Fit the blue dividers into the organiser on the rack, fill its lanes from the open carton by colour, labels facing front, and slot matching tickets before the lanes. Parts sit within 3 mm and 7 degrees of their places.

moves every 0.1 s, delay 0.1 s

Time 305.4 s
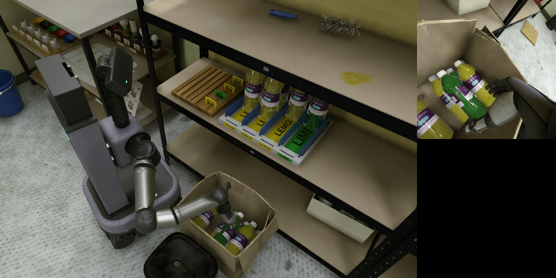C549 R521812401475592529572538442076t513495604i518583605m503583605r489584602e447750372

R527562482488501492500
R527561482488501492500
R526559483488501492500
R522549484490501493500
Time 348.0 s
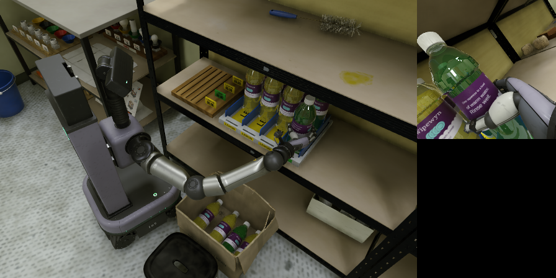C549 R589706445518499598598500482069t513499605i518578605m503583606r490582602e489734396

Rt500504501i500498501m500501500r500495500
Rt500517501i500491501m500499500r500498500
Rt501531498i499484500m500496500r500498500
Rt502534497i499482500m500494500r500496500
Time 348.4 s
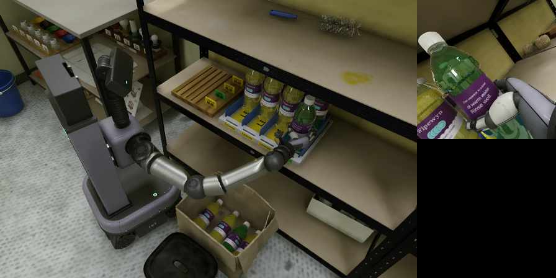C549 R589706445517499599599500483064t513501605i518577606m503578606r490578602e490734396

Rt502533495i499479498m500492499r500495500
R500499500i500479498r500494500
Rr500494500
Rr500494500
Rt501527496i500482499
Rt501524497i500485499m500496500
Rt500520498i500487500m500497500
Rt500518499i499488500
Rt500516499i499489500m500498500r500496500
R499495500500501500500i500488500
R499489500500502500500t501522498i500485499m500497500
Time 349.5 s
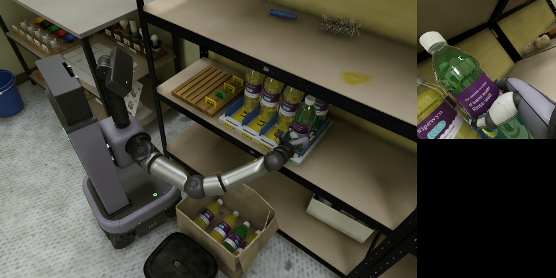C549 R589706445517499598598500483058t513505605i517575605m503576605r489576602e490734396

R499487500499505501500t501527497i500482499m500495500r501495500
R498487500499508500500t502529496
R497490500499510500500t505528497r501494500
R496493500499511500500t506526497i500483499
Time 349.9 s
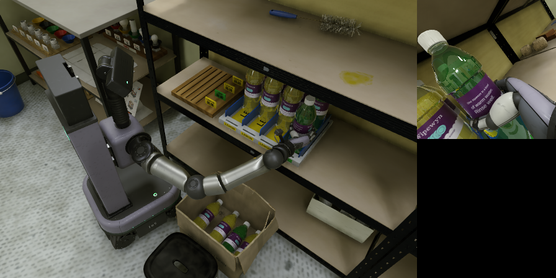C549 R590704445522500598598501478057t509505604i517574605m503576605r489577602e489734396

R497495500499511500500t507525498i500484500
R496495500499510500500t507524498i500485500m500496500
R497495501499509500500t507523498
R497496500499509500500t506526497i501483499m500495500
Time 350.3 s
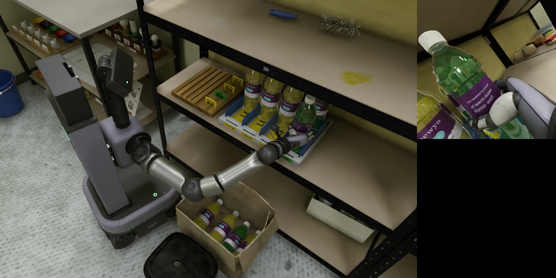C549 R590703445533502594594501467057t510505605i517574605m503575605r489577602e487734393

R497496501499508500500t506529496i501482499
R497496501499508500500
R497496501499508500500
R497496500499510500500t506527497i500483499
